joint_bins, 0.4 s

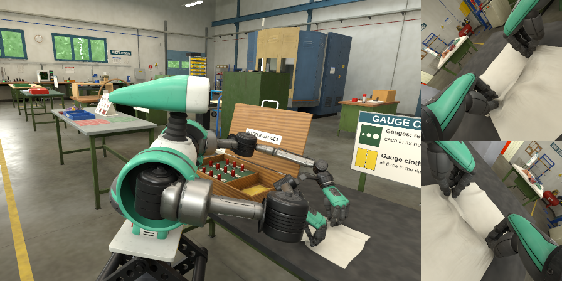R joints 91 6 -99 87 -134 92 -71, 526 61 14, 4 0 -100, 91 -41 4, 0, tips 14 44 121, 20 47 124, 5 45 124, -13 47 121, -28 49 109. L joints 90 38 -95 58 128 -54 -65, 639 175 17, 4 -9 -100, -36 93 -9, 0, tips 15 -36 126, 22 -50 126, 4 -50 126, -13 -47 122, -28 -49 110. Torso joints 228. Base. Camera 193 -772 573, -4 97 -25, 100 5 3

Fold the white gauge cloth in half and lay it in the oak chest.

132 127 127 134 124 134 133 0 128 128 128 128 128 128 128 127 128 128 128 128 128 128 128 129 129 128 130 127 128 130 0 128 128 128 128 128 128 128 128 128 128 128 128 128 128 128 128 128 128 128
